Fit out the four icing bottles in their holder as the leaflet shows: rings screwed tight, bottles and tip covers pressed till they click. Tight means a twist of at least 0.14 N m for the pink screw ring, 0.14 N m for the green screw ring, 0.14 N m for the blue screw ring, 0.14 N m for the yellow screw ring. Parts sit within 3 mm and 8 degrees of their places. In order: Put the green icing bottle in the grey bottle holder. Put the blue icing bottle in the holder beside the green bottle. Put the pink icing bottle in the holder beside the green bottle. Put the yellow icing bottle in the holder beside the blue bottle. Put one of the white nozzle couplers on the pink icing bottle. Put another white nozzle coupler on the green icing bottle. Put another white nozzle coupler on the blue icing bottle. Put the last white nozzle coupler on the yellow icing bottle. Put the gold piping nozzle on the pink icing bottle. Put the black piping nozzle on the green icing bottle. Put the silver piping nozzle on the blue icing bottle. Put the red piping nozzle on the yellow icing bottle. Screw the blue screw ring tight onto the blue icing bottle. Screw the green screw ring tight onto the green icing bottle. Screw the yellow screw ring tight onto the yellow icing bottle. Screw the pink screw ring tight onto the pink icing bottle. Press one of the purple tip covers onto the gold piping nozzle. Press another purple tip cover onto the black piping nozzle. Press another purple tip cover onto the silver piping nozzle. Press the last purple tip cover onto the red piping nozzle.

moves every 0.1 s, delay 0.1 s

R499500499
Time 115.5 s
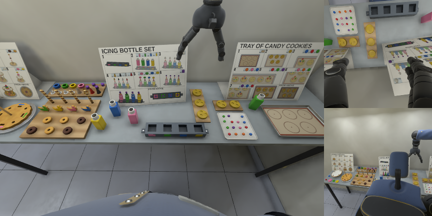C550 R543565381501600500401501513152t500408677i515590678m485590678e626456308 E508549

E509501
E530505
E562510
E596515
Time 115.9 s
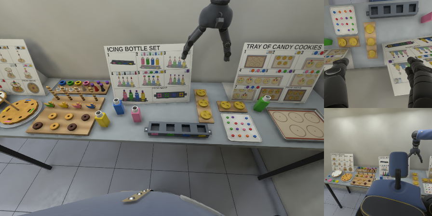C551 R558565377501600500403501523152t500408677i515590678m485590678e633456295 E513550

E625519
E643522
E649524
E644523
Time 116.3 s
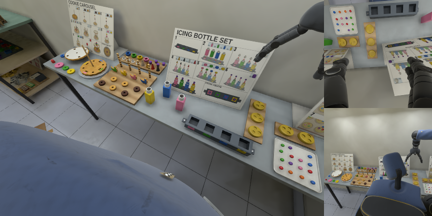C556 R635563316500600499436501577152t500408677i515590678m485590678e646454206 E550556

E626520
E598515
E562510
hold
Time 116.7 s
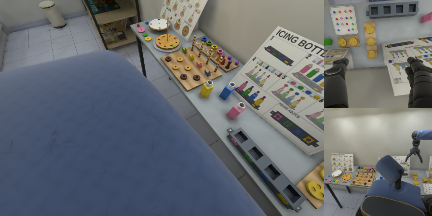C559 R657562261500600499470501595152t500408677i515590678m485590678e626453155 E573560

hold
hold
hold
hold
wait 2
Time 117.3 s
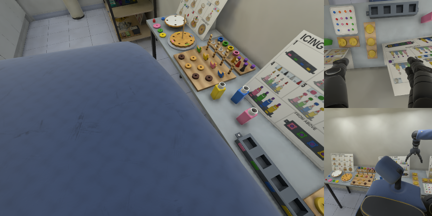C560 R658562255500600499474501597152t500408677i515590678m485590678e622453150 E575560

E490498
E469496
E439493
E408490
E380487
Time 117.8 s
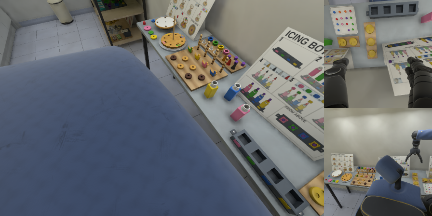C559 R651562285500600499455501589152t500408677i515590678m485590678e637453175 E563559

E357484
E343482
E336482
E339482
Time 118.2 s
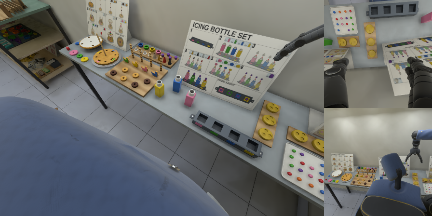C555 R601563353501600500415501553152t500408677i515590678m485590678e647454252 E532555

E350484
E370486
E396488
E428492
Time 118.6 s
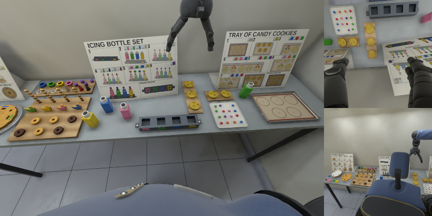C551 R503564387501600500401501488152t500408677i515590678m485590678e602456337 E493551

hold
hold
hold
hold
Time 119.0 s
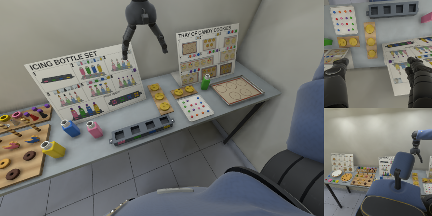C550 R481565385501600500403501475152t500408677i515590678m485590678e586456349 E485550

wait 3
R499499498
R499497498
R499493498e495498506
R499489499e495493506
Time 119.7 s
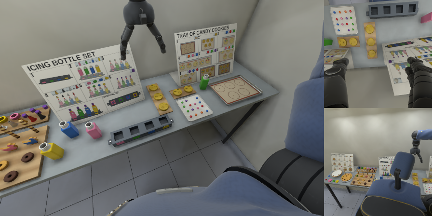C550 R481564385501600500403501474152t500408677i515590678m485590678e586455349 E485550

R499486499e495490506
R499484498e495488506
R499479498e495484506
R499475498e495482505
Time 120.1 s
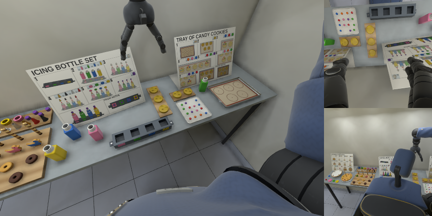C550 R481565385501600500403501474152t500408677i515590678m485590678e586456349 E485550

R500473498e495481504
R499474498e495482504
R499477499e495483505
R499480499e494484506
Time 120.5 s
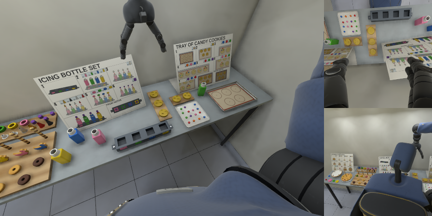C550 R481563385501600500403501474152t500408677i515590678m485590678e586454348 E485550

R499480499e494484506
R499479498e495485506
R499479498e495485506
R499478498e495484506
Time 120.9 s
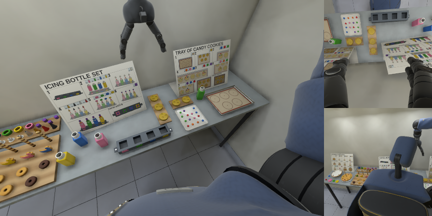C550 R481563385501600500403501474152t500408677i515590678m485590678e586455348 E485550

R499480498e494484506
R499478498e494483505
R499479498e494484506
R499479498e495484507
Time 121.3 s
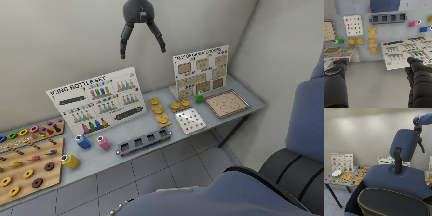C550 R481563385501600500403501474152t500408677i515590678m485590678e586455348 E485550

R499478498e494483507
R499477498e494482506
R499477498e494482505
R499478498e494483506
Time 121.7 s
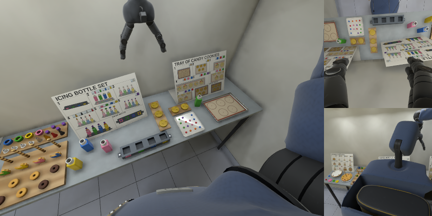C550 R481563385501600500403501474152t500408677i515590678m485590678e586455348 E485550

R499477498e494483506
R499479498e494484506
R499478499e494484506
R499480498e494484507
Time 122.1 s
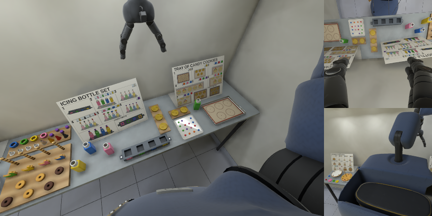C550 R481563385501600500403501474152t500408677i515590678m485590678e586454348 E485550

R499478498e494483506
R499478498e494483506
R499478498e494484506
R499478498e494484506
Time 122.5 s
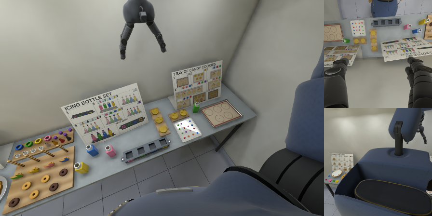C550 R481563384501600500403501474152t500408677i515590678m485590678e586454348 E485550

R499479498e494485506
R499480498e494485506
R499481498e494485507
R499478498e494483506
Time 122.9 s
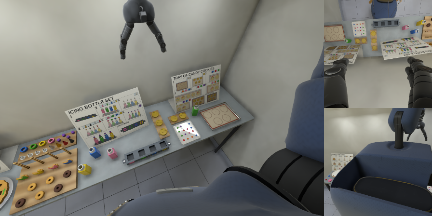C550 R481563384501600500403501474152t500408677i515590678m485590678e586454348 E485550

R498478498e493483506
R498479498e493484507
R499483498e494486508
R499487498e494489508
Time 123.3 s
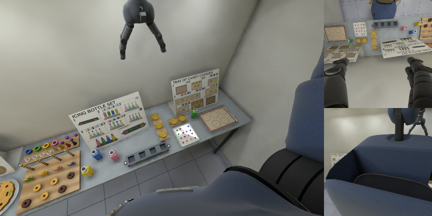C550 R481564384501600500403501474152t500408677i515590678m485590678e586455348 E485550

R499491498e494494507
R499495498e494500506
Re494504506
R499498498
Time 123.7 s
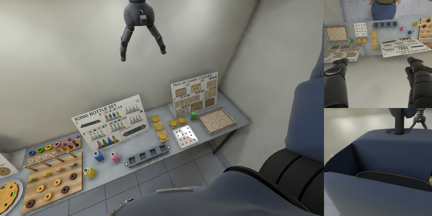C550 R481565384501600500403501474152t500408677i515590678m485590678e586456348 E485550

hold
hold
hold
B500501500
B499507500
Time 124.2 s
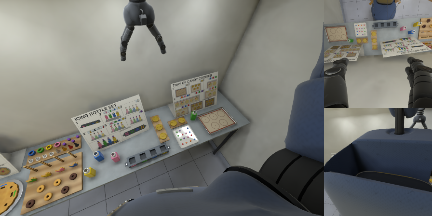C550 R481565384501600500403501474152t500408677i515590678m485590678e586456348 E485550

B497515500
B495523500
B494531501
B493539501
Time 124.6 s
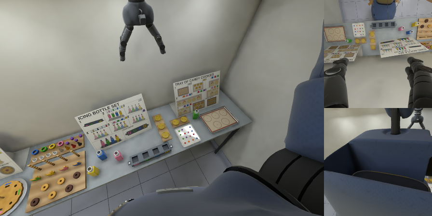C551 R480565383501600500403501474152t500408677i515590678m485590678e584456347 E485550

B491546501
B490552501
B489558501
B488562501
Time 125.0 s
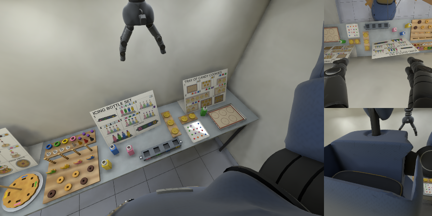C550 R481564384501600500403501474152t500408677i515590678m485590678e587456349 E485550

B488567501
B488570501
B487570501
B486571501
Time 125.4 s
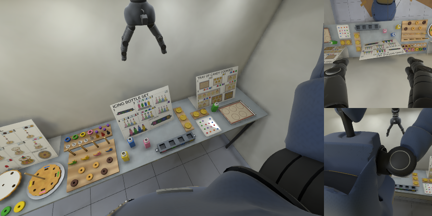C550 R482565386501600500403501474152t500408677i515590678m485590678e592456351 E485550

B486571501
B487570501
R503500498 B487569501
B487563501
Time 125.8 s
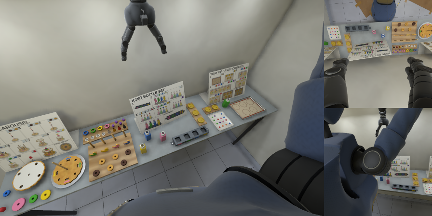C550 R482565385501600500403501474152t500408677i515590678m485590678e592456351 E485550

B488560501
B490555501
B491548501
B492542501
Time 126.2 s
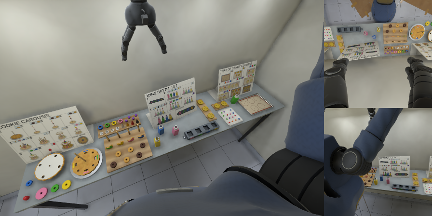C550 R482565386501600500403501474152t500408677i515590678m485590678e591457351 E485550

B494535501
B495526500
B496518500
B498510500
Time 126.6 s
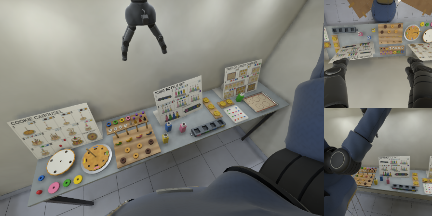C550 R483565386501600500403501474152t500408677i515590678m485590678e590457351 E485550

hold
hold
hold
hold
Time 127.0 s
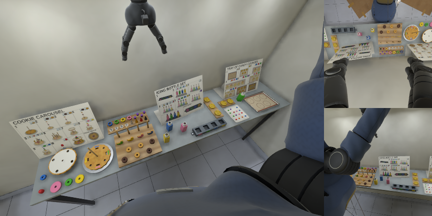C550 R482565386501600500403501474152t500408677i515590678m485590678e588457350 E485550

hold
R509503500t500508500i500492500m500492500
R521509505t500512500i500488500m500488500
R538517512t500511500i500489500m500489500
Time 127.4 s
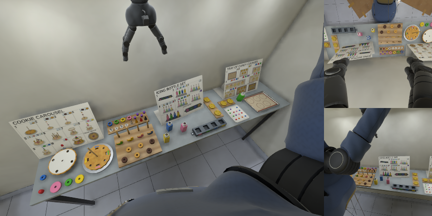C550 R487567388501600500403501474140t500418677i515581679m485581679e592458351 E485550

R550523516500501500500t500509499i500490499m500490499e531518504
R557527518500502500500t500507500i500489500m500489500e536520502
R558527517500502500500t500506500i500489500m500489500e536521502
R558527517500502500500t500506500i500488500m500488500e536523501
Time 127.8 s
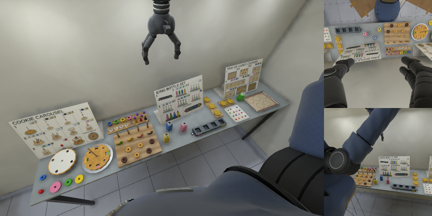C550 R510579395500600500403500476119t500426677i515568678m485568678e608466349 E485550

R557527517501503500500t500507500i500489500m500489500e534523500
R557528517501503500500t500507500i500489500m500489500e532524499
R557528517500503499500t500508500i500488500m500488500e530524499
R558529518500503499500t500508500i500488500m500488500e529525498
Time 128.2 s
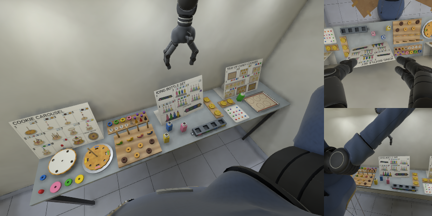C550 R534591404500600499402500481097t500435677i515554678m485554678e626475347 E485550

R557528518501503499500t500509500i500488500m500488500e527524497
R558528518501504500500t500509500i500488500m500488500e526524496
R556527517501504500500t500509500i500488500m500488500e523523497
R557528517501503499500t500509500i500489500m500489500e521523497
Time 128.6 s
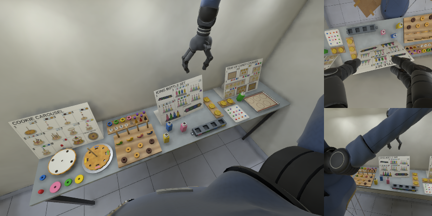C550 R558603412500600499401500486072t500446677i515540678m485540678e640486342 E485550

R557528518501503499500t500510500i500495500m500495500e520526498
R556528518501503499500t500511500i500496500m500496500e522536500
R556528517501503499500t500512500
R557530517501503499500t500502499i500497499m500497499
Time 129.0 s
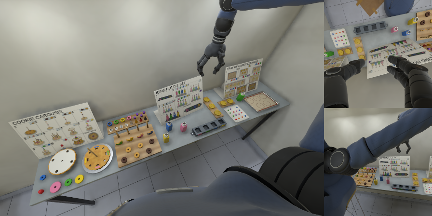C550 R579614419500600499401500489056t500457677i515536678m485536678e653499339 E485550

R555528518501503500500t500508498i500492498m500492498e513529500
R554528517501504499500t500502500i500499500m500499500e512531501
R554528517501504499500t500510498i500495499m500495499e508526502
R553528517501503499500t500499501i500503501m500503501e504519503
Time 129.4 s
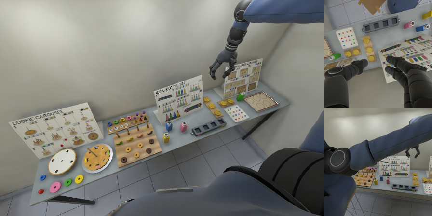C550 R606628427500600499400500495044t500464676i515531677m485531677e661511335 E485550

R554528517501503499500t500501501i500503501m500503501e501516505
R554528518501503499500t500499501i500504501m500504501e498514507
R554529517501503499500e495514510
R554530518502503499500e493515513
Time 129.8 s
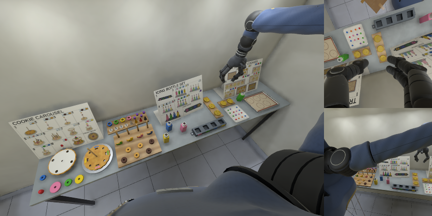C550 R629641435500600499400500499048t500464677i515534678m485534678e663518335 E485550

R554530517502503499500e491515515
R553530518502503499500e488516518
R553530518502503500500e485517521
R553530518501503499500
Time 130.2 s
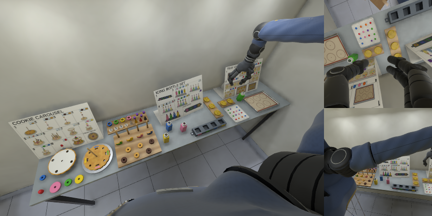C550 R652655443499600499400499503049t500464677i515535678m485535678e661525338 E485550

R552531517501503499500
R551533517502503499500
R551534517502502499500
R545533515
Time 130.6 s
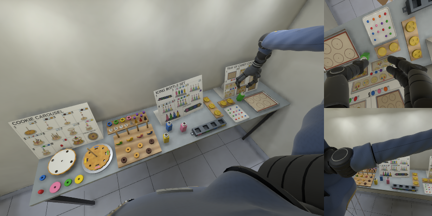C550 R674670450499600499400499507049t500464677i515535678m485535678e654536347 E485550

R537533513502501499500
R527530510
R515524506
R504516502
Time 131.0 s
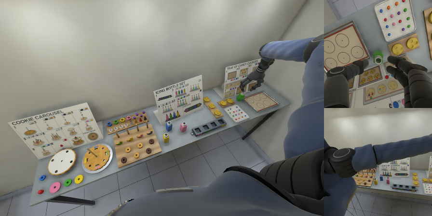C550 R685682454499600499400499508049t500464677i515535678m485535678e646550355 E485550

R499506500
R498500498501500499500
R498498498
hold
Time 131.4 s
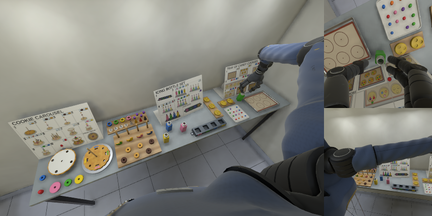C550 R685684454500600500400500508049t500464677i515535678m485535678e646551355 E485550

R496503500500499500500e482519511
R492509502500497500500e479526515
R491518502500497500500e475535515
R495527500500498499500e471544516
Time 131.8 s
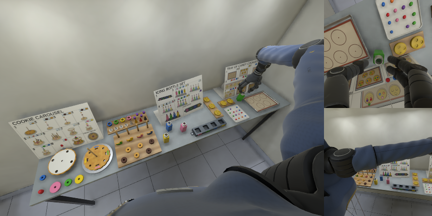C550 R683690456500600500400500504049t500464677i515535678m485535678e643557357 E485550

R498530497e469549515
R499526496e469545513
R499517496t500505500i500495500m500495500e474533511
R498506496e480521509
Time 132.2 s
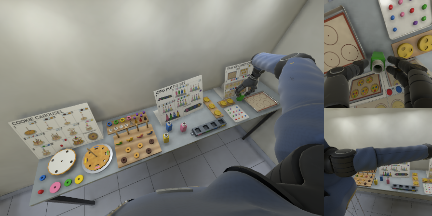C550 R682701455500600499400500504045t500466677i515533678m485533678e637570359 E485550

Rt500505500i500495500m500495500e484515508
Rt500505500i500495500m500495500
Rt500505500i500495500m500495500
R499499496t500505500i500495500m500495500
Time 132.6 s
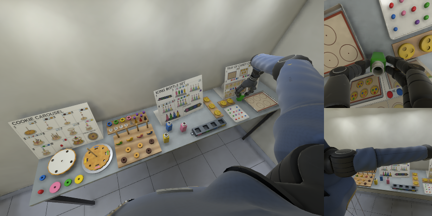C550 R683700456500600500400500504035t500470677i515528678m485528678e637571359 E485550

Rt500501500i500499500m500499500
Rt500510497i500493498m500493498
Rt500518493i500486495m500487495
Rt500524490i500481493m500482493
Rt500523491i500482494m500482494
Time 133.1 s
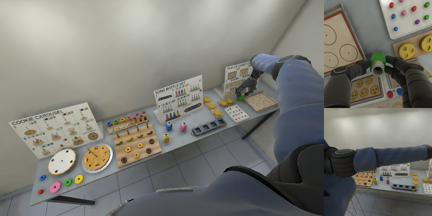C550 R683700456500600500400500504032t500472676i515527678m485526678e636571359 E485550

Rt500523491i500482494
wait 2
R497491495
R495485493
R487483485
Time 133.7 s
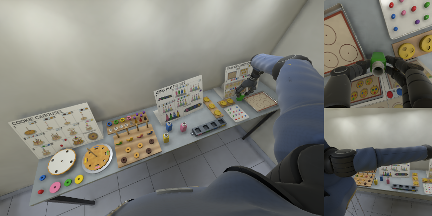C550 R682698456500600500400500504032t500472676i515527678m485526678e640567358 E485550

R478484477e528486481
R470484472500499501500e532494473
R463485468500498501500e533502470
R458488465499497501500e527500472
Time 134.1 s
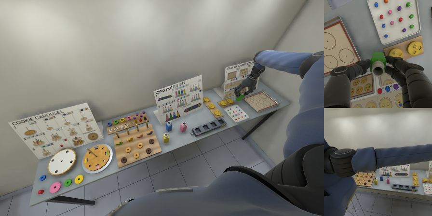C550 R670692445501600501400501503032t500472676i515527678m485526678e659560342 E485550

R455490463499495501500e521495477
R452492462499493502500e517494479
R451494460499492502500e513496484
R451495458499492501500e510496488
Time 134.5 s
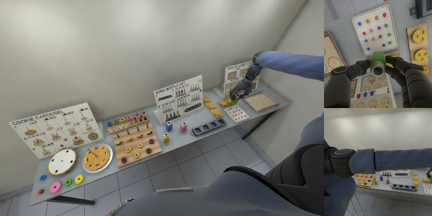C550 R654688432501600501400501495032t500472676i515527678m485526678e671556328 E485550

R450495459499492501500
R451496459499492501500
R450497460499491501500
R451498460499491501500
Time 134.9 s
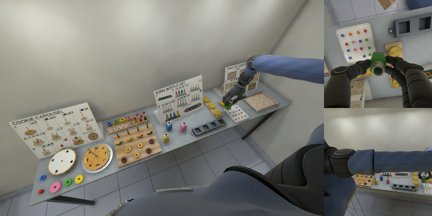C550 R631686413501600501402502482032t500472676i515527678m485526678e676555321 E485550

R451498460499492501500
R451499459498492501500
R452500459498492501500e495502508
R451500459499492501500e493501511
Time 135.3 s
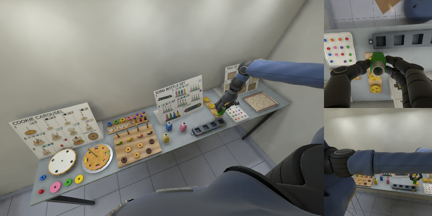C550 R611686397501600501405501470032t500472676i515527678m485526678e678555319 E485550

R452501460499494501500e491502514
R453503461499496501500
R458505465499498501500
R466506472
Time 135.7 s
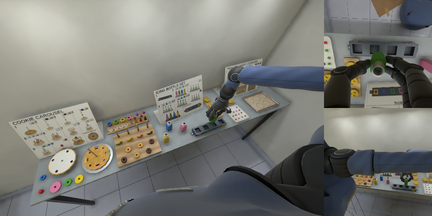C550 R594686383500600501407501464032t500472676i515527678m485526678e676557323 E485550

R479508483
R492508492
hold
R499500498
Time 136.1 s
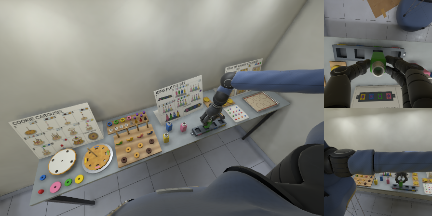C550 R586690376500600500407500464032t500472676i515527678m485526678e674558325 E485550

hold
R499499499
hold
hold
R499498499
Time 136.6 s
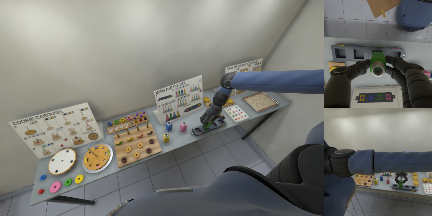C550 R586690376500600500407500464032t500472676i515527678m485526678e674559325 E485550

R499498498
hold
hold
hold
R500505499500499500500
